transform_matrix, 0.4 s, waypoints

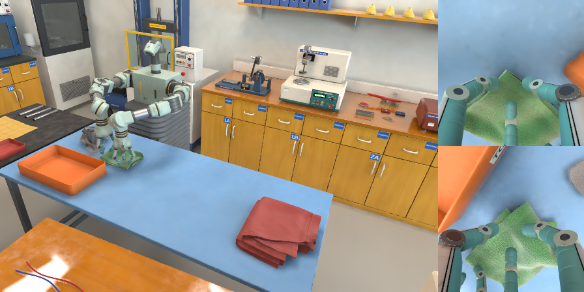R 606 81 76, 5 3 -100, -98 -19 -5, 37, tips 0 -27 146, 23 13 146, -22 13 146. L 616 220 56, 0 0 -100, 97 -26 0, 36, tips 0 26 147, 22 -13 147, -23 -13 147. Base. Camera 1618 1227 940, -79 -36 -50, -45 89 5
right matrix: 0.193 -0.980 0.047 0.606 -0.981 -0.192 0.032 0.081 -0.022 -0.052 -0.998 0.076; gripper: 0.037; thumb: 0.000 -0.027 0.146; index: 0.023 0.013 0.146; middle: -0.022 0.013 0.146
left matrix: 0.258 0.966 0.003 0.616 0.966 -0.258 -0.001 0.220 0.000 0.003 -1.000 0.056; gripper: 0.036; thumb: 0.000 0.026 0.147; index: 0.022 -0.013 0.147; middle: -0.023 -0.013 0.147
base: 0.000 0.000 0.000

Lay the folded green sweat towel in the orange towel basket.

right matrix: 0.229 -0.972 0.045 0.607 -0.973 -0.228 0.023 0.082 -0.012 -0.049 -0.999 0.043; gripper: 0.041; thumb: 0.000 -0.029 0.147; index: 0.025 0.014 0.147; middle: -0.024 0.014 0.146
left matrix: 0.256 0.967 -0.002 0.615 0.967 -0.256 0.003 0.219 0.002 -0.002 -1.000 0.033; gripper: 0.037; thumb: 0.000 0.027 0.147; index: 0.023 -0.013 0.147; middle: -0.023 -0.014 0.147
